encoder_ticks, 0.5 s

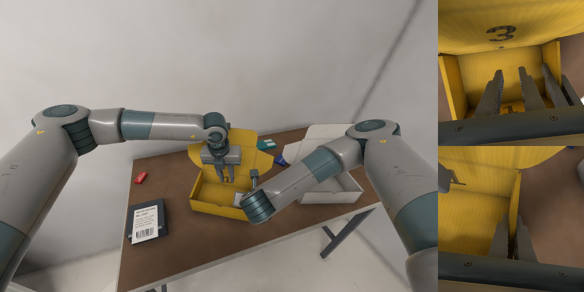R joints 87 30 -119 135 -145 97 -50, 539 -171 36, 61 -19 -77, -29 -96 1, 9. L joints 92 14 -97 101 -97 72 -106, 580 -74 114, 13 -19 -97, -27 -95 15, 28. Torso joints 728. Base. Camera 143 -8 616, 79 -6 -61, -8 -100 0
3041,2384,695,3583,397,3149,1482,9,3100,2202,945,3201,947,2869,844,28,728,0,0,2048

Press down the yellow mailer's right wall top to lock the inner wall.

3041,2385,695,3584,395,3150,1483,7,3057,2087,994,3044,1028,2851,786,28,728,0,0,2048
